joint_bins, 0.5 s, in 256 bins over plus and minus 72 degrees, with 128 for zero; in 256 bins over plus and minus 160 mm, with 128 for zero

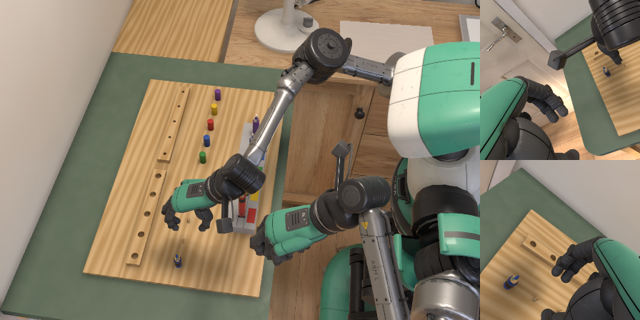R joints 127 -2 -103 76 -105 74 -97, 585 144 124, 6 1 -100, 100 0 6, 41, tips 15 19 124, 24 74 125, 7 75 125, -10 40 66, -21 39 60. L joints 137 77 -70 132 97 -106 63, 381 248 279, 0 -1 -100, -99 -15 1, 42, tips 15 -18 124, 23 -75 125, 6 -75 125, -10 -40 66, -21 -39 59. Torso joints 149. Base. Camera 387 698 1121, 9 -59 -80, -99 -15 0

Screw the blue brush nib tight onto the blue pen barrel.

101 126 144 116 106 116 94 107 128 128 128 128 128 128 128 128 128 128 128 128 128 128 128 128 128 128 128 128 128 128 111 128 128 128 128 128 128 128 128 128 128 128 128 128 128 128 129 128 128 128
